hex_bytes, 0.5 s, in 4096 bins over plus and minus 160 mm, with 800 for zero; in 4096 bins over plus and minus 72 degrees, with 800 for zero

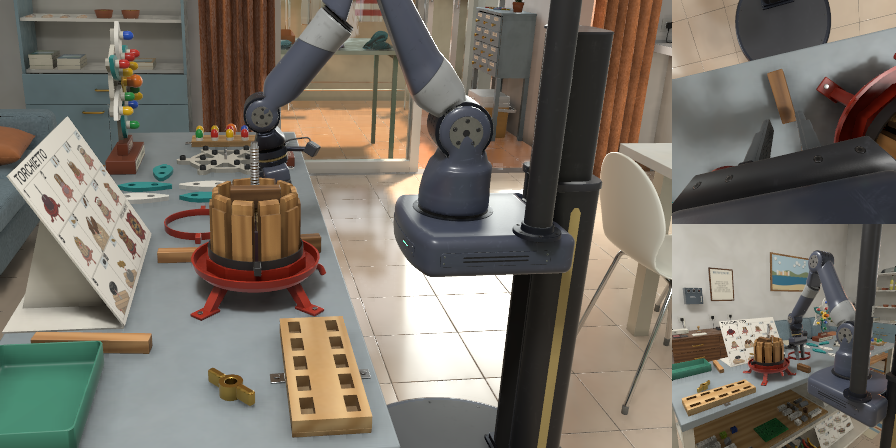R -93 509 1406, 19 98 5, 22 0 -98, 34. Base. Camera 587, 1 35 94, 100 -2 0

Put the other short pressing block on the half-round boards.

7F982B9968008008008A0800800800
